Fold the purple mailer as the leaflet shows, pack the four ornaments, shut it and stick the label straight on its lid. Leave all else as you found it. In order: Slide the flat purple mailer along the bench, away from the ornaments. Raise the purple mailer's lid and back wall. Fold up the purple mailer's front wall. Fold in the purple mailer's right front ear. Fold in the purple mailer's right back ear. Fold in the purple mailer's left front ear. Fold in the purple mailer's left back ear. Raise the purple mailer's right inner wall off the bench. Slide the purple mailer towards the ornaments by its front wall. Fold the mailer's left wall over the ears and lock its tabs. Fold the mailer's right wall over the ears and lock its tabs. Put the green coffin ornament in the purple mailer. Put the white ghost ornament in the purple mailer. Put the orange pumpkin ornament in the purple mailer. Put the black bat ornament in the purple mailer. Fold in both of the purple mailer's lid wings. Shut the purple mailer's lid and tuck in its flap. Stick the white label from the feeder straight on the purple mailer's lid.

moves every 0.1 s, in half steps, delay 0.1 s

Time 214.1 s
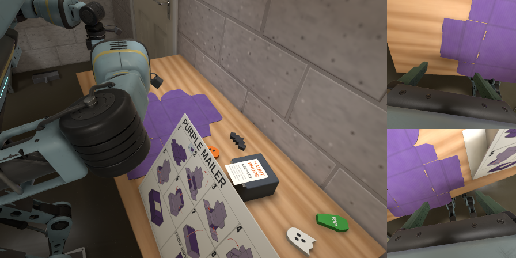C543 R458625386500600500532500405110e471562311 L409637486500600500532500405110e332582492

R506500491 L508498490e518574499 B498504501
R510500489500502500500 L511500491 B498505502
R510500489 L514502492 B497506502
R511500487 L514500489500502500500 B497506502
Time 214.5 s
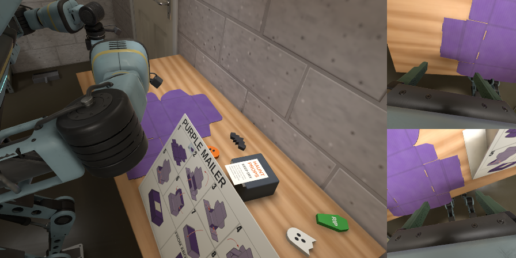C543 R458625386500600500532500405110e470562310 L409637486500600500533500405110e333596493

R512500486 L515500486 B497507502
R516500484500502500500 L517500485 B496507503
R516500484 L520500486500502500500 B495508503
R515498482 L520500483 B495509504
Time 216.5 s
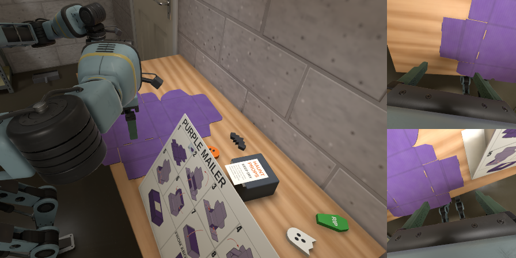C543 R458625385500600500532500405110e455564308 L409637485499600500532500405110e342612507

R527500466 L536500470e539502489 B493515505
R528500468500502500500 L536500470500502500500e541500488 B492515505
R528498468500504500500 L537498470500504500500e543496487 B492516506
R526500467 L535500471e540500487 B492516506
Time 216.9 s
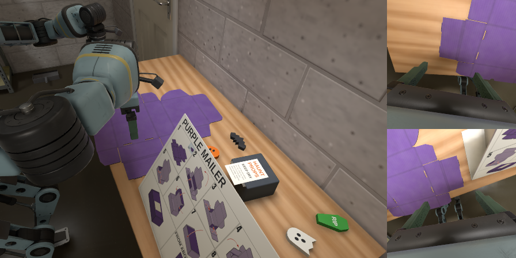C543 R458625385500600500532500405110e450565308 L410637485500600500532500405110e343612510

R527498469500502500500 L536500473e539500485 B492515505
R529500468500502500500 L535500472500502500500e539500483 B492515505
R528500466 L536500469e538500482 B492515506
R527500469500502500500 L535500472500502500500 B492515506
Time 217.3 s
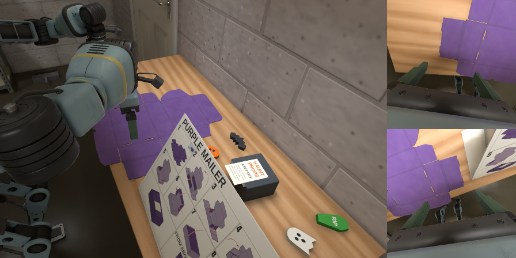C543 R458625385500600500532501405110e444566309 L410637485499600500532500405110e344612512

R526500470 L535500475500502500500 B492514505
R525500468500502500500 L534500473500502500500 B493514505
R527500468500504500500 L533498471499502498500 B493514505
R526500470 L532500474499502498500 B493514505
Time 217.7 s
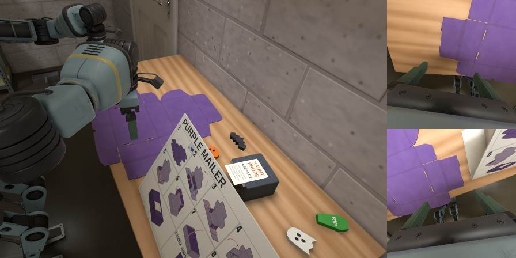C543 R458625385499600501533501405110e439567310 L410637485499600500532500405110e344612512

R523500474 L531502477500502500500 B493514505
R523500474500502500500 L531500475500504500500 B493513505
R523502472 L529498476 B493512504
R523500472 L527500477 B494512504
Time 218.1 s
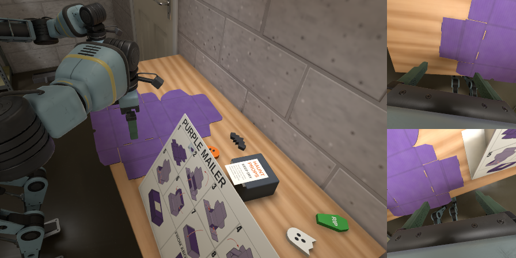C543 R458625385499600501532501405110e433568312 L410637485500600500532500405110e344612512

R522500475499502498500 L527500477 B494511504
R519500479 L526500480500502500500 B494511504
R518500477500502500500 L524500481 B495511504
R518500477e495496487 L523500482 B495510504
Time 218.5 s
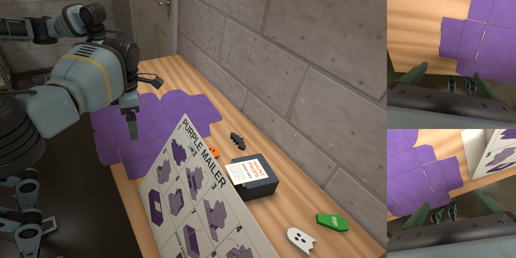C543 R458625384500600500532500405110e429569313 L410637485499600500532500405110e344611512

R516500482500502500500 L522500484500502500500 B495509504
R515500483 L519500483 B496508503
R515498483 L519498483 B496508502
R515500483 L518500486 B496507502
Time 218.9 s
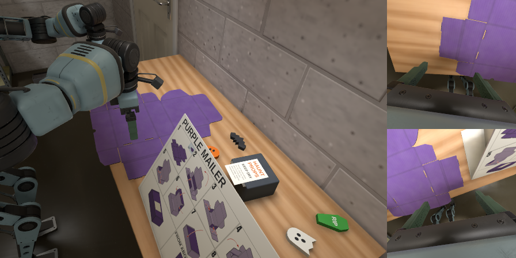C543 R458625385500600500532500405110e425569315 L410637485500600500532500405110e343610512

R512500487500502500500 L515500489500502500500 B497506503
R511500489 L513500490 B497506503
R511500489 L513502490 B497505502
R507500491 L510500492 B498504501
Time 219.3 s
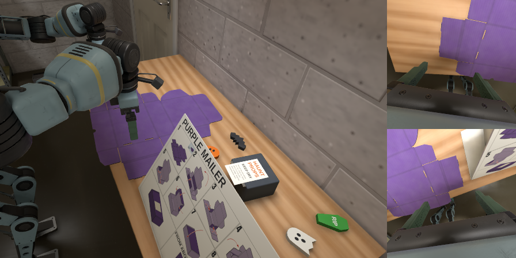C543 R458625384500600500532500405110e423569316 L410637485499600500532500405110e343609511

R506500493 L508498493 B498504501
R507502495 L507500495
R503500497 L504502499 B499502501
R503500497 L503500497
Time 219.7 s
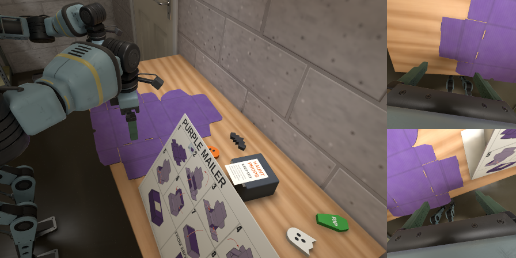C543 R458625384500600500532500405110e421570317 L410637485499600500532500405110e342609511

hold
hold
hold
Re502510499
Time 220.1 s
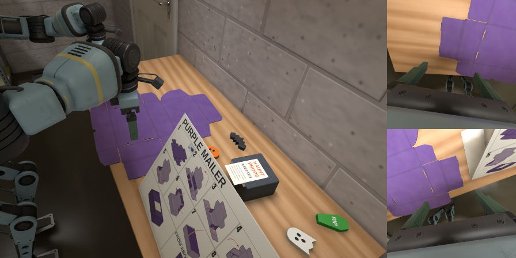C543 R458625384500600500532500405110e421570317 L410637485499600500532500405110e342609511

Re504522499
Re504534499 Le498502501
Re504536500
Re505538502
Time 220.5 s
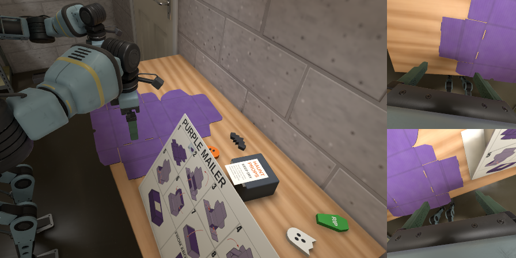C543 R458625384500600500533500405110e421574317 L410637485499600500532500405110e342609511

Re503536501
Re504538505
Re502536506
Re504538509
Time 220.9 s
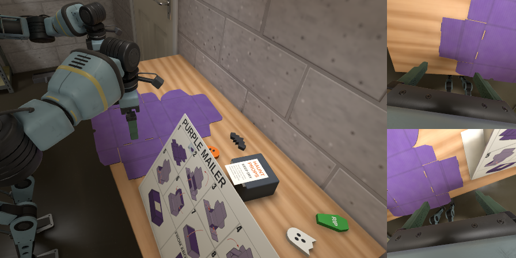C543 R459624384500600501532501405110e422582317 L410636485500600500532500405110e342609511

Re501534508
Re503538512
Re501540513
Re499542513
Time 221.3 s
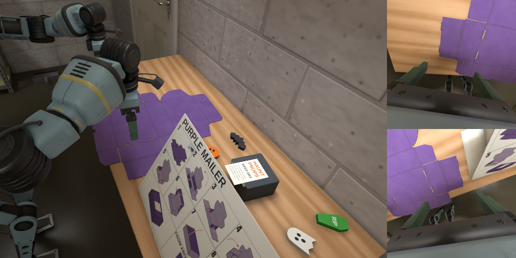C543 R458625384500600500532500405110e423590319 L410637485500600500532500405110e342609511

Re499534513
hold
hold
hold
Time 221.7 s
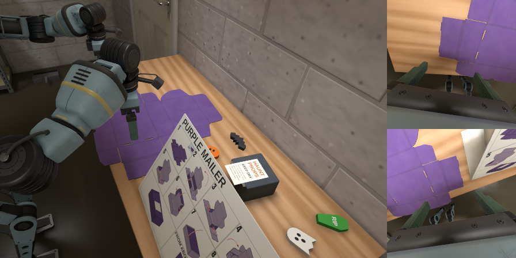C543 R458625384500600500532500405110e423597322 L410637485500600500532500405110e342609511

R535530518503498492460e504496509 L546512514501494493460e514474497
R571560536507496484460e508504525 L592526530506486487460e531452486
R587574545508496482460 L610530538507484484460e541458467
R584574544507496480460 L609532536506484483460e545476450
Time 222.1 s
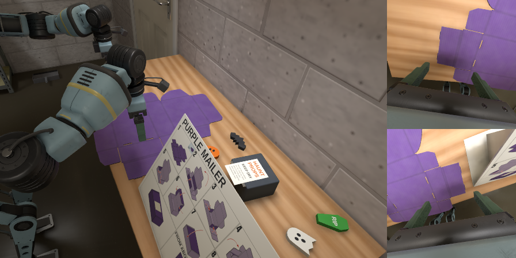C543 R466631388505600503534501406096e423597324 L419639488504600502537500407094e346604509

R574582539507496480460 L599548532505484481460e542498442
R563592533507496480460 L585570529505484481460e534514439
R552602527507496480460 L567592523505484481460e523526445
R539602521507496480462 L550598517505486481463
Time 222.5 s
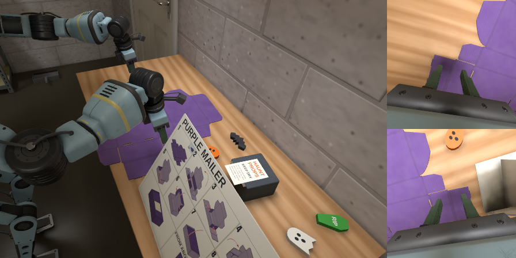C543 R482649397519598508537500407038e424603332 L440650495516599506548498412037e355602497

R522568511 L525566509504490488500
R508522503502500495500 L508522503
hold
hold
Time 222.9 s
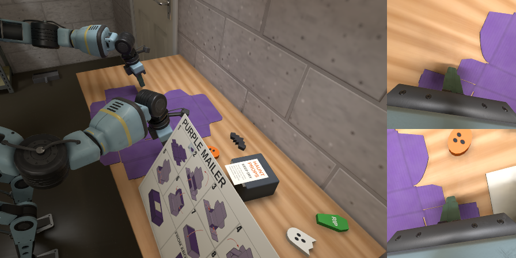C543 R487663399527596511538500408000e423609334 L447663497524597510554496416000e357606490

E498500
E481501
E452502
E418503
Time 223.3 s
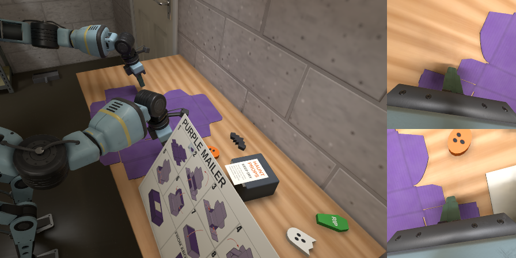C543 R487663399527596511538500408000e422609334 L447664497524597510554496416000e357606491

E394503
E386504
E398503
E428503
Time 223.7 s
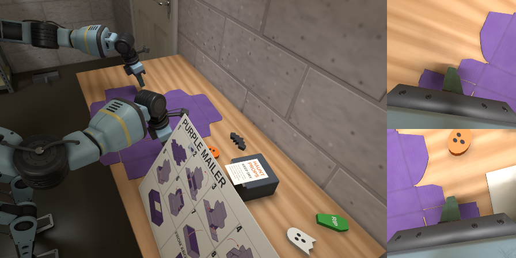C543 R487663399527596511538500408000e422609334 L447664497524597510554496416000e357606491

hold
hold
hold
hold
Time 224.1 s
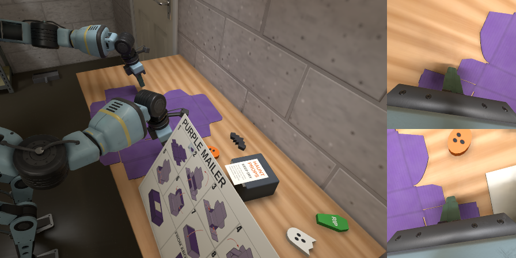C543 R487663399527596511538500408000e422609334 L447664497524597510554496416000e357606491

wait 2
R499504502 L501504498
R499524502 L501520498
R496542502 L498538499
R497542501 L498538499
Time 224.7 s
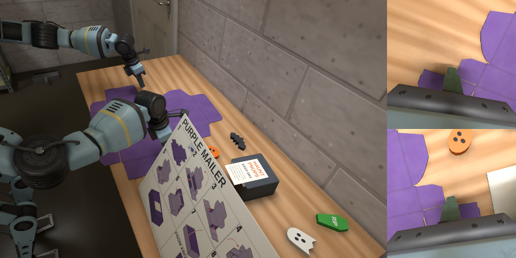C543 R487665399527596511538500408000e422610335 L447665497524597510554496416000e357607490

R497530501 L499528497
R499514502 L501514498
hold
hold
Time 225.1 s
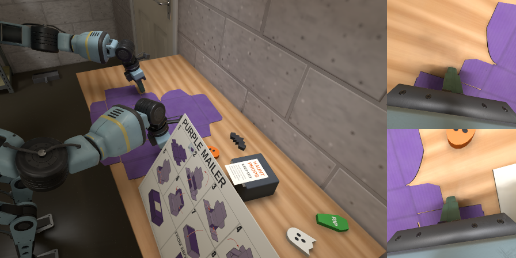C543 R486671400528595512538500408000e421613335 L447671497524596510554496416000e357609488

R486508504 L494506490
R475506507 L485504482
R466506515499498502500 L473504491
R461506524500498504500 L462504510495500504500
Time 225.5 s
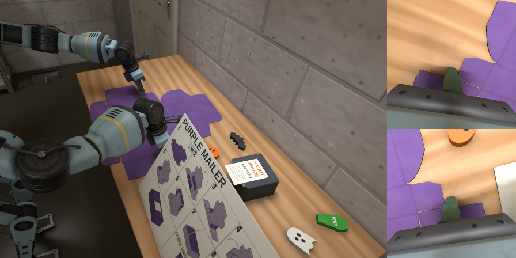C543 R485671400528595511538500408000e421613334 L446671495524596511554496416000e355611490

R446506538498498508500 L444504532496498507500
R434506550497496510500 L431504543498496508500
R429506556497496510500 L426504547496496507500e441514570
R427506555498496511500 L426504547496498507500
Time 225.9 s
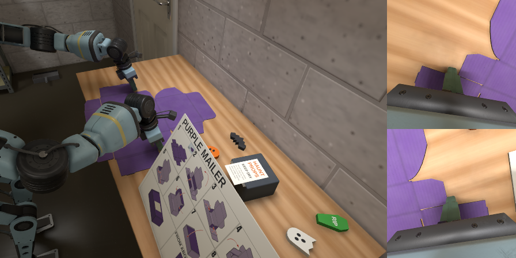C543 R475671406525596510539499408000e421614336 L435671500521597510555496416000e346615502

R428506553498496511500 L424504548497498510500
R428506553497496510500 L425504546497498510500
R427506555497496510500 L426504547498498508500
R427506555498496511500 L427504546498498508500
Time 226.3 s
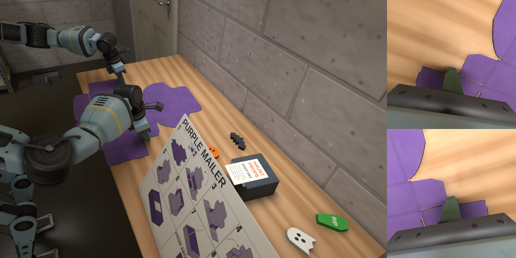C543 R461671417520598508541499409000e421615342 L419671510517598507556496417000e333618515

R428506553498498511500 L426504545498496508500
R429506551497498510500 L429504542498496508500
R440506544498496508500 L441504538498498508500e453492529
R456504532498496508500 L459502527
